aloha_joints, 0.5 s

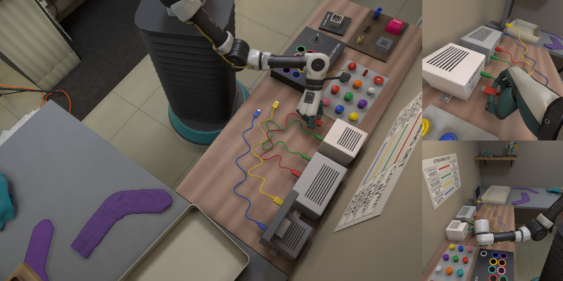R joints 34 2 68 -43 -92 116, 564 -382 39, 38 -19 -91, -40 -92 3, 7, tips 18 31 107, 18 61 109, 7 45 63, -10 43 56, -22 42 51. Torso joints 309. Base. Camera 369 -938 1012, -17 39 -91, 97 22 -9
[0.599, 0.035, 1.188, -0.756, -1.606, 2.028, 0.07, 0.018, 0.031, 0.107, 0.018, 0.061, 0.109, 0.007, 0.045, 0.063, -0.010, 0.043, 0.056, -0.022, 0.042, 0.051, 0.309, 0.000, 0.000, 0.000]

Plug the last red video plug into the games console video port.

[0.644, 0.045, 1.079, -0.758, -1.552, 2.069, 0.00, 0.018, 0.038, 0.103, 0.020, 0.051, 0.103, 0.007, 0.045, 0.063, -0.011, 0.042, 0.056, -0.022, 0.042, 0.051, 0.309, 0.000, 0.000, 0.000]
